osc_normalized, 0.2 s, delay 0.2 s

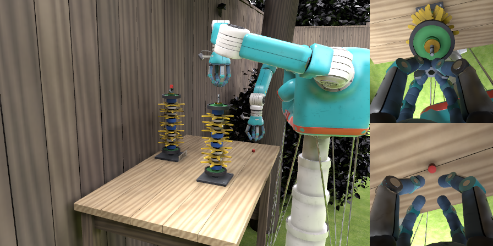R 223 -405 82, 0 0 -100, -98 -21 0, 29, tips 0 -21 123, 21 0 123, 0 21 123, -21 0 123. L 403 14 416, 0 0 -100, 36 -93 0, 11, tips 0 10 123, 10 0 122, 0 -15 124, -15 0 123. Base. Camera 316 1302 543, 17 -96 -22, -98 -17 1

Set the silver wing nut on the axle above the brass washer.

[0.000, 0.000, 0.000, 0.000, 0.000, 0.000, 0.55, 0.000, 0.000, 0.000, 0.000, 0.000, 0.000, 0.000, 0.000, 0.000, 0.000, 0.000, 0.000, 0.006, -0.002, -0.060, 0.000, 0.000, 0.000, 1.00, 0.000, 0.000, 0.000, 0.000, 0.000, 0.000, 0.000, 0.000, -0.006, 0.001, 0.000, -0.007, 0.000, 0.000, 0.000]
